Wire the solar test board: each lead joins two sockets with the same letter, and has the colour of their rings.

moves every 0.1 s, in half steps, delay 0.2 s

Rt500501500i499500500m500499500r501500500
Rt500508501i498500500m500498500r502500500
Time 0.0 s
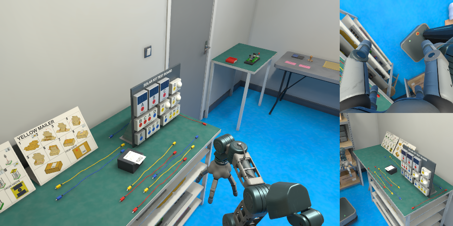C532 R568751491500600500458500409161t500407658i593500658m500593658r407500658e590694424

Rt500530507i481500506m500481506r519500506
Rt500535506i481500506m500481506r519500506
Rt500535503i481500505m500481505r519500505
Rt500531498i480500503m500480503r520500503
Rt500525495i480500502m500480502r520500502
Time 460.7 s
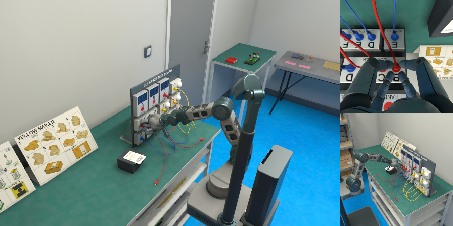C532 R474753616433556548427441465020t500480658i523500658m500519658r481500658e577683559

Rt500505499i491500499
Rt500506498i490500498
Ri489500497
Rt500505497i488500496
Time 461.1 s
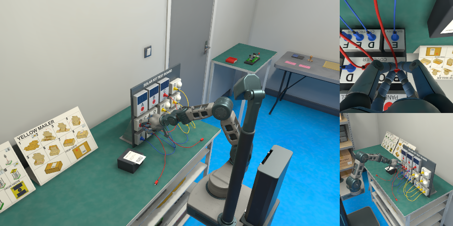C532 R475753616433556548427442465011t500486658i516500660m500516658r484500658e577683559

Rt500505496
Rt500505495
hold
hold
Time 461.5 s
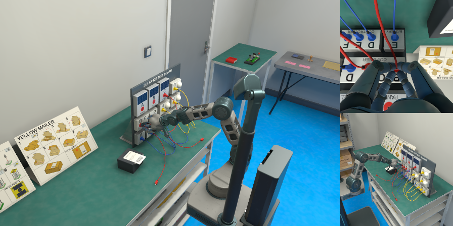C532 R475753615433556548427442465011t500486658i515500661m500516658r484500658e577683559

hold
R497500503
R496500505
R495500507
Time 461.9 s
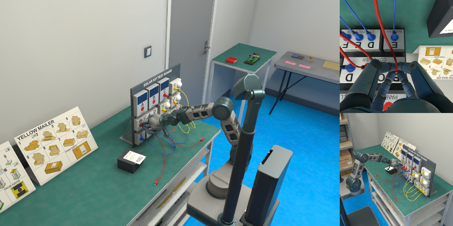C532 R474753615432556548427441465011t500486656i514500660m500516658r484500658e577683559

R492498508
R492498508
hold
hold
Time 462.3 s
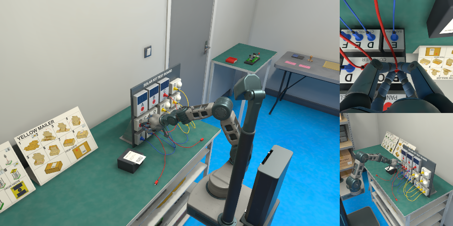C532 R474753615433557547427442465011t500486656i514500660m500516658r484500658e576683559

R493500512t500500503
R490502513t500500504
R488502514t500502504
R486500514
